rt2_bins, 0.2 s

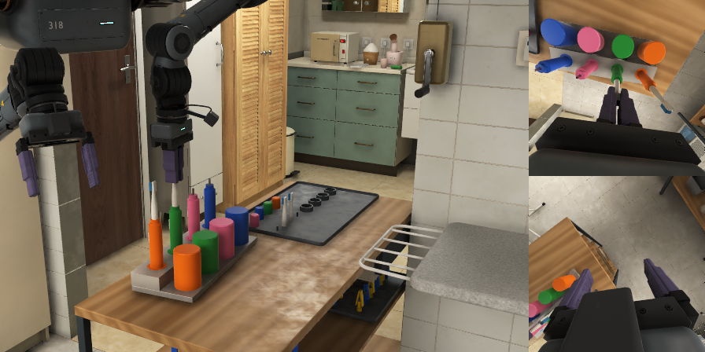R 507 -302 294, 44 -10 -89, -15 -99 3, 94. L 411 4 223, 0 0 -100, 38 -92 0, 10. Camera 1459 -793 619, -67 69 -29, 72 70 1

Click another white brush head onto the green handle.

0 128 128 128 128 128 128 0 128 128 127 128 128 128 193
